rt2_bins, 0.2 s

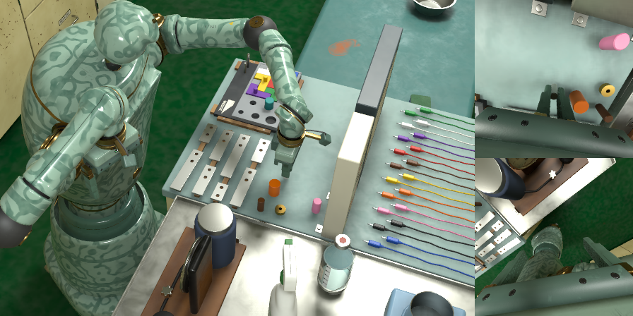R 296 -299 267, 0 0 -100, -37 -93 0, 110. L 586 44 38, 0 1 -100, 1 -100 -1, 12. Base. Camera 830 -1051 1359, -22 62 -75, 93 35 2

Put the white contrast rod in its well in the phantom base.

0 128 128 128 128 128 128 0 128 128 144 128 128 128 254 128 128 128
